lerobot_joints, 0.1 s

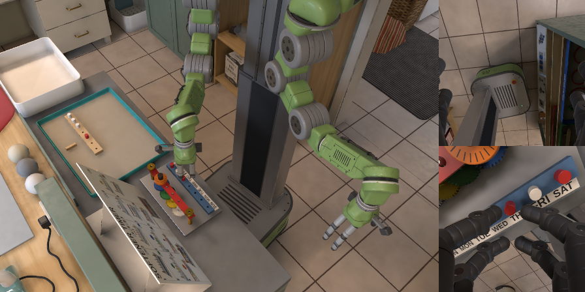R joints -36 -20 71 57 126 139 -67, 402 40 72, 0 0 -100, -65 -76 0, 17, tips 18 -17 147, 18 16 146, -18 10 146, -18 -10 146. L joints 65 -23 83 53 118 150 -144, 246 556 125, 0 0 -100, 96 -29 0, 126, tips 18 74 147, 18 -74 147, -18 -74 147, -18 74 147. Torso joints 788. Base. Camera 905 618 1135, -48 -42 -77, -68 73 2
{"right_j1.pos": -36.4, "right_j2.pos": -20.0, "right_j3.pos": 71.5, "right_j4.pos": 57.4, "right_j5.pos": 126.4, "right_j6.pos": 139.4, "right_j7.pos": -66.8, "right_grip.pos": 14, "right_thumb_x.pos": 18.3, "right_thumb_y.pos": -16.7, "right_thumb_z.pos": 146.6, "right_index_x.pos": 18.4, "right_index_y.pos": 16.4, "right_index_z.pos": 146.5, "right_middle_x.pos": -18.4, "right_middle_y.pos": 10.0, "right_middle_z.pos": 145.8, "right_ring_x.pos": -18.4, "right_ring_y.pos": -10.2, "right_ring_z.pos": 145.9, "left_j1.pos": 65.2, "left_j2.pos": -22.8, "left_j3.pos": 83.3, "left_j4.pos": 53.1, "left_j5.pos": 117.7, "left_j6.pos": 150.5, "left_j7.pos": -144.3, "left_grip.pos": 100, "left_thumb_x.pos": 18.4, "left_thumb_y.pos": 74.0, "left_thumb_z.pos": 146.6, "left_index_x.pos": 18.4, "left_index_y.pos": -74.1, "left_index_z.pos": 146.5, "left_middle_x.pos": -18.4, "left_middle_y.pos": -74.1, "left_middle_z.pos": 146.5, "left_ring_x.pos": -18.4, "left_ring_y.pos": 74.1, "left_ring_z.pos": 146.5, "t1.pos": 788.1, "forward.pos": 0.0, "left.pos": 0.0, "turn_left.pos": 0.0}

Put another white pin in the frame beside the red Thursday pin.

{"right_j1.pos": -30.0, "right_j2.pos": -23.2, "right_j3.pos": 80.3, "right_j4.pos": 54.3, "right_j5.pos": 122.2, "right_j6.pos": 145.0, "right_j7.pos": -77.5, "right_grip.pos": 17, "right_thumb_x.pos": 18.3, "right_thumb_y.pos": -18.3, "right_thumb_z.pos": 146.6, "right_index_x.pos": 18.4, "right_index_y.pos": 18.4, "right_index_z.pos": 146.5, "right_middle_x.pos": -18.4, "right_middle_y.pos": 18.1, "right_middle_z.pos": 146.8, "right_ring_x.pos": -18.4, "right_ring_y.pos": -18.2, "right_ring_z.pos": 146.9, "left_j1.pos": 65.1, "left_j2.pos": -22.9, "left_j3.pos": 83.4, "left_j4.pos": 53.2, "left_j5.pos": 117.6, "left_j6.pos": 150.5, "left_j7.pos": -144.3, "left_grip.pos": 100, "left_thumb_x.pos": 18.4, "left_thumb_y.pos": 74.0, "left_thumb_z.pos": 146.6, "left_index_x.pos": 18.4, "left_index_y.pos": -74.1, "left_index_z.pos": 146.5, "left_middle_x.pos": -18.4, "left_middle_y.pos": -74.1, "left_middle_z.pos": 146.5, "left_ring_x.pos": -18.4, "left_ring_y.pos": 74.1, "left_ring_z.pos": 146.5, "t1.pos": 788.0, "forward.pos": 0.0, "left.pos": 0.0, "turn_left.pos": 0.0}
